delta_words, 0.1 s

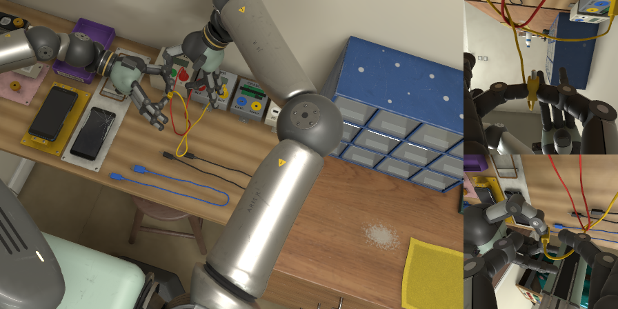R -42 911 555, -48 87 -11, 84 42 -33, 40, tips 0 -30 145, 23 103 129, 0 28 147, -23 102 130. L -59 952 532, 92 26 -30, 31 1 95, 7, tips 0 5 128, 23 -79 145, 0 -20 129, -23 -78 145. Base. Camera 1126, 8 92 37, 100 -9 0

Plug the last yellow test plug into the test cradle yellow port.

R right 1 near 1 close 1t500500500i500500500m500501500r500501499 L right 1 down 1 near 1 close 7t500490493i500500500m500516492r500500500 B500500500
